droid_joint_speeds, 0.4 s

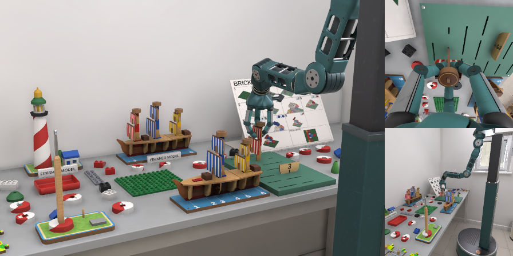R joints -16 12 83 -21 -61 -143, 501 83 877, 0 2 -100, -96 28 1, 5, tips 0 -9 151, 7 4 151, -13 8 151. Torso joints 814. Base. Camera -1090 768 1342, 93 -26 -25, -27 -96 1

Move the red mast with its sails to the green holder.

[0.00, 0.00, -0.08, -0.02, 0.07, 0.03, 0.96, 0.000, 0.000, 0.000, 0.000, 0.000, 0.000, 0.000, 0.000, 0.000, 0.000, 0.000, 0.000, 0.000]
